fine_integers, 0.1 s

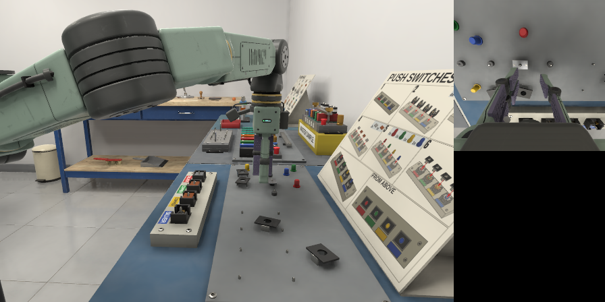R 744 42 40, -2 0 -100, -26 -96 0, 41. Base. Camera 541 -551 246, 19 95 -25, 98 -20 0
74363,4157,3958,31128,-4174,-279,4113,0,0,0

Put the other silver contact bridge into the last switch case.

76692,5134,3566,31159,-4188,-58,4113,-13,-20,-1
